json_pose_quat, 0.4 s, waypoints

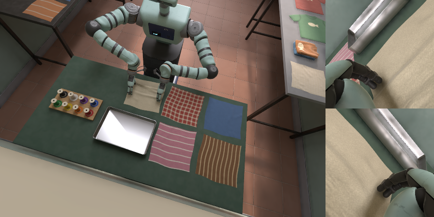R 564 -82 792, 5 0 -100, 100 4 5, 77, tips 14 -10 102, 18 79 105, 3 79 105. L 557 113 794, 5 0 -100, -100 -4 -5, 65, tips 13 -2 104, 17 -79 105, 3 -79 105. Base. Camera 1092 209 1754, -42 -4 -91, -27 96 8
{"right": {"position": [0.564, -0.082, 0.792], "rotation": [0.017, 0.693, 0.720, 0.015], "gripper": 0.077, "thumb": [0.014, -0.010, 0.102], "index": [0.018, 0.079, 0.105], "middle": [0.003, 0.079, 0.105]}, "left": {"position": [0.557, 0.113, 0.794], "rotation": [0.017, -0.722, 0.691, -0.016], "gripper": 0.065, "thumb": [0.013, -0.002, 0.104], "index": [0.017, -0.079, 0.105], "middle": [0.003, -0.079, 0.105]}, "base": [0.000, 0.000, 0.000]}

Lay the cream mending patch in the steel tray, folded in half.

{"right": {"position": [0.563, -0.082, 0.790], "rotation": [0.019, 0.693, 0.720, 0.017], "gripper": 0.060, "thumb": [0.012, 0.004, 0.106], "index": [0.018, 0.073, 0.105], "middle": [0.003, 0.076, 0.105]}, "left": {"position": [0.556, 0.113, 0.791], "rotation": [0.020, -0.722, 0.692, -0.018], "gripper": 0.066, "thumb": [0.013, 0.001, 0.104], "index": [0.017, -0.077, 0.105], "middle": [0.003, -0.077, 0.105]}}
